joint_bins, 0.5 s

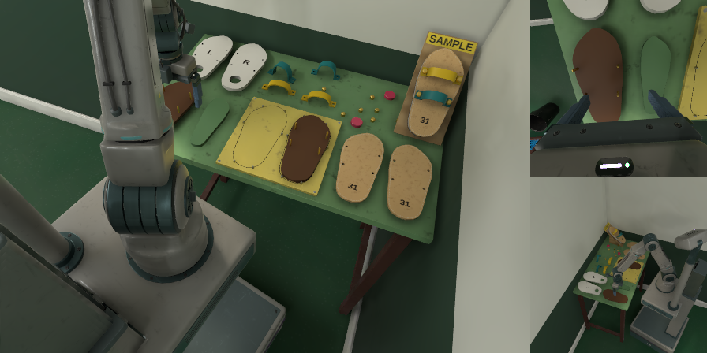R joints -34 23 6 124 -4 33 29, 374 257 71, 0 0 -100, 23 -97 0, 107. Torso joints 479. Base. Camera -94 -294 700, 50 29 -82, 55 -84 3

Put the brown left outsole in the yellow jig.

114 139 128 119 125 127 144 247 128 128 128 128
